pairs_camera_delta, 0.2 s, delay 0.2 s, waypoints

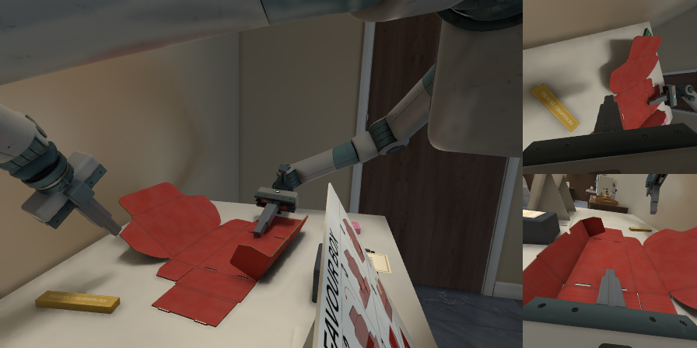R -8 164 931, -40 59 -70, -90 -12 41, 0. L -305 111 674, 22 61 76, 43 -76 49, 0. Base. Camera 393, 2 -97 -23

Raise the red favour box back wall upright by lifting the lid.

R: position x=+4 y=+20 z=+5 rotation rx=+2.2 ry=+0.4 rz=-1.8 | L: position x=-31 y=+56 z=+65 rotation rx=+9.4 ry=-8.7 rz=-12.0 | base forward=+0 left=+0 turn_left=+0.0
